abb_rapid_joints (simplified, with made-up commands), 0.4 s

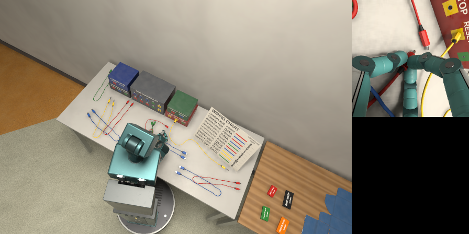R joints 26 -15 113 42 -77 27, 449 -66 818, 81 -17 -56, 9 -91 41, 5, tips 0 -14 152, 3 2 147, -12 7 152. Torso joints 680. Base. Camera -265 -141 2449, 47 0 -88, 15 -99 8
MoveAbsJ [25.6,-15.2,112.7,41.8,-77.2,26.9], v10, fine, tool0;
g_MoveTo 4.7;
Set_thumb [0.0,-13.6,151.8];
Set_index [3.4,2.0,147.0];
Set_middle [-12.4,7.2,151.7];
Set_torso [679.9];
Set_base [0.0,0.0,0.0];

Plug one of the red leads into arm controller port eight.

MoveAbsJ [25.6,-15.3,113.8,41.5,-78.2,27.9], v20, fine, tool0;
g_MoveTo 0.0;
Set_thumb [0.0,-4.9,147.6];
Set_index [1.0,1.0,146.2];
Set_middle [-0.7,0.9,145.5];
